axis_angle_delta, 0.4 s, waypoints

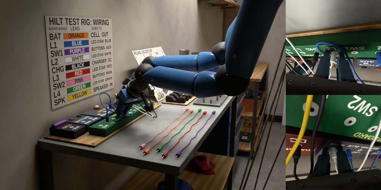R 704 -79 907, 55 38 -75, -57 82 0, 20. L 617 53 908, 60 -28 -75, 42 91 0, 20. Base. Camera 42 1092 1236, 41 -89 -22, -91 -42 -1

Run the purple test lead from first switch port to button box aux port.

right position: -1.0 -0.6 2.0; rotation: -0.76 -0.33 0.55 0.9
left position: -1.0 0.4 1.8; rotation: 0.73 -0.46 -0.51 1.0
base: 0.0 0.0 0.0
